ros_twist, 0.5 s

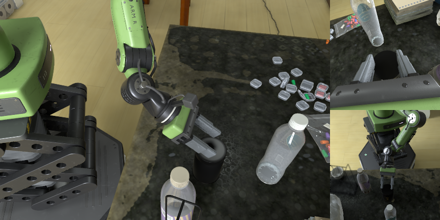R 499 -162 146, 73 -38 -57, -47 -88 0, 52. Camera 322 -511 686, 12 65 -75, 98 -18 0

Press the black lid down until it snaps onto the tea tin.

twist: {linear: {x: 0.000, y: 0.001, z: -0.020}, angular: {x: 0.00, y: 0.00, z: 0.00}}
gripper: {position: 0.044}
